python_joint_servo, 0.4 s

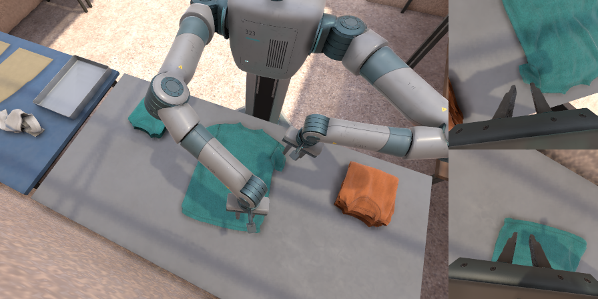R joints 102 -3 -119 73 103 -64 60, 671 90 94, 13 -2 -99, 21 -98 5, 32. L joints 93 51 -106 141 84 -75 78, 379 200 96, -6 -10 -99, -20 -97 11, 39. Torso joints 695. Base. Camera 793 110 979, -37 -18 -91, -32 95 -6
right.servo_j([1.774, -0.058, -2.085, 1.275, 1.801, -1.117, 1.047])
right.gripper.move(0.032)
left.servo_j([1.627, 0.897, -1.848, 2.469, 1.470, -1.302, 1.363])
left.gripper.move(0.039)
torso.move(0.695)
base.move(0.000, 0.000, 0.000)

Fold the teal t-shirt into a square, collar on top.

right.servo_j([1.666, -0.260, -2.081, 0.959, 1.804, -1.200, 1.165])
left.servo_j([1.594, 0.845, -1.851, 2.463, 1.433, -1.322, 1.611])
left.gripper.move(0.036)
